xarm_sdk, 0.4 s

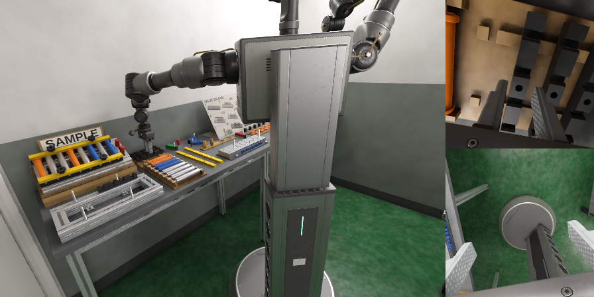R 316 -283 423, 0 0 -100, -62 -78 0, 110. L 440 672 57, 0 0 -100, 76 65 0, 30. Base. Camera -780 267 525, 93 -2 -38, -5 -100 -7
right.set_servo_cartesian([316.1, -282.7, 422.7, -180.0, 0.0, -38.3])
right.set_gripper_position(850)
left.set_servo_cartesian([440.2, 672.0, 57.4, 179.9, 0.0, 130.5])
left.set_gripper_position(231)
base.move(0.0, 0.0, 0.0)

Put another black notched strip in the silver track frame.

right.set_servo_cartesian([316.1, -282.8, 422.7, -180.0, 0.0, -38.3])
left.set_servo_cartesian([439.7, 672.5, 34.8, 179.9, 0.1, 130.5])
